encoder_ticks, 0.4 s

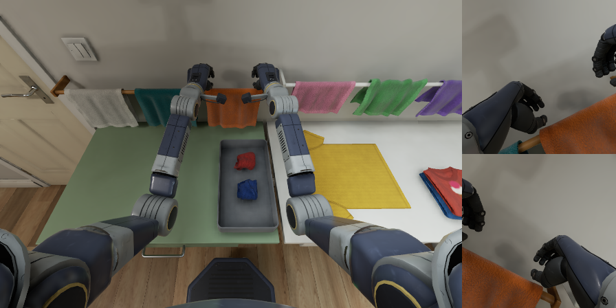R joints -6 39 -3 67 7 -22 4, 756 -93 1124, 70 22 -68, 70 0 72, 15, tips 15 32 124, 21 62 125, 4 62 125, -13 63 122, -27 65 109. L joints -8 39 -4 67 -2 -22 13, 754 77 1124, 71 -21 -68, -69 -1 -72, 16, tips 15 -31 125, 21 -62 126, 4 -62 125, -12 -63 122, -28 -65 109. Torso joints 708. Base. Head 0 55. Camera 107 0 1559, 57 0 -82, 0 -100 0
1984,2488,2017,2814,2125,1795,2090,15,15,32,124,21,62,125,4,62,125,-13,63,122,-27,65,109,1962,2488,2007,2811,2027,1801,2192,16,15,-31,125,21,-62,126,4,-62,125,-12,-63,122,-28,-65,109,708,0,0,2048,2048,2674

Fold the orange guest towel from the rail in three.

1989,2553,2010,2692,2139,1857,2082,16,15,31,124,21,62,125,4,62,125,-13,63,122,-27,65,109,1961,2555,2013,2692,2019,1852,2193,16,15,-31,125,21,-62,126,4,-62,125,-12,-63,122,-28,-65,109,708,0,0,2048,2048,2674
